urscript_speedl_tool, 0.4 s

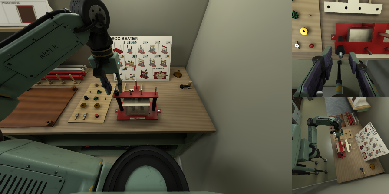R -136 289 308, 0 100 -1, 100 0 1, 36. Base. Head 0 48. Camera 475, 0 74 67, 100 0 0

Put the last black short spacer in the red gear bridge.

speedl(in_tool([0.081, -0.016, -0.024, 0.00, 0.00, 0.00]), a=5)
rq_move(162)
set_base([0.000, 0.000, 0.000])
set_head([0.00, 0.00])
